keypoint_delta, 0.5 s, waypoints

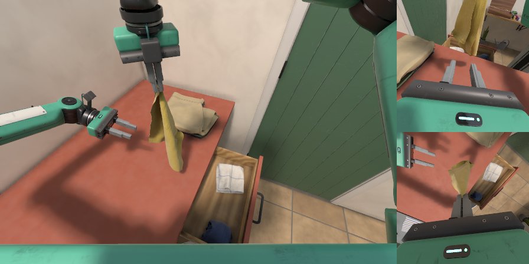R -97 210 335, -2 100 3, 94 0 34, 2. L -247 434 389, 92 35 -16, -17 0 -99, 33. Base. Head 0 48. Camera 1443, 0 75 67, 100 0 0

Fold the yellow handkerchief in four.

R500500500504500502496500499 L532532498511472501509473511 B500500500 E500500
